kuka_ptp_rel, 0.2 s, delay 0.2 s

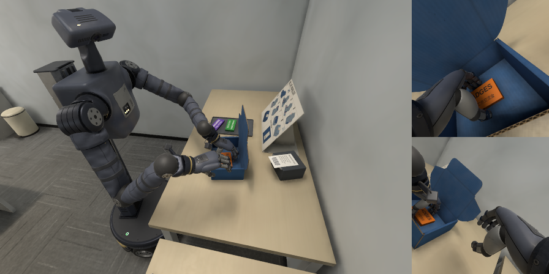R joints 10 13 19 125 45 -79 -24, 524 -266 194, 43 19 -88, 80 37 47, 42, tips 14 18 124, 21 75 125, 4 75 125, -13 75 122, -27 77 109. L joints 55 9 -79 83 21 -77 73, 569 -45 22, 0 -1 -100, -100 2 0, 70, tips 15 -4 125, 21 -89 126, 4 -89 126, -13 -90 122, -27 -90 109. Torso joints 662. Base. Camera 513 -735 721, -5 79 -62, 100 2 -6

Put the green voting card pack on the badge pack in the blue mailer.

R: GRIP(41.4)
L: PTP_REL {A1 2.50, A2 0.18, A3 2.49, A4 3.35, A5 2.45, A6 -4.65, A7 -1.41}
